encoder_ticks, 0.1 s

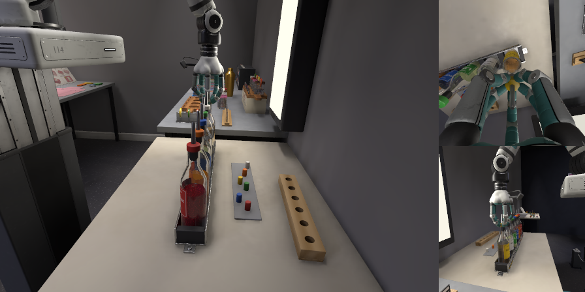R joints -40 34 115 0 31 12, 424 302 225, 0 0 -100, 88 47 0, 21, tips 0 -19 147, 19 -7 147, 12 15 147, -10 14 146, -16 -5 147. Torso joints 862. Base. Camera 625 -525 401, -17 91 -39, 98 20 4
1597,2429,3358,2046,2402,2183,21,0,-19,147,19,-7,147,12,15,147,-10,14,146,-16,-5,147,862,0,0,2048

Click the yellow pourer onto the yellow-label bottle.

1595,2446,3354,2045,2390,2185,5,0,-5,139,-2,0,135,-2,-3,134,1,-1,135,5,1,134,861,0,0,2048
